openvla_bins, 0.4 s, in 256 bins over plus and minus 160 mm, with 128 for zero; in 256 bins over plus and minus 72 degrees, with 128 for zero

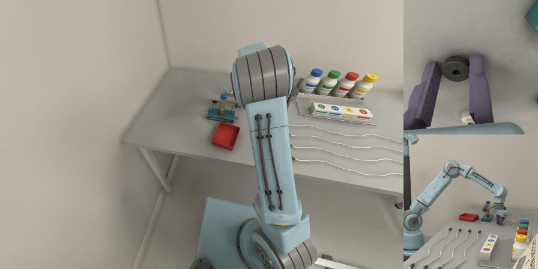R 178 -143 711, 0 61 79, -89 35 -27, 31. Camera 489, 0 -61 -79

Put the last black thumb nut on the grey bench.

126 121 118 128 129 129 126
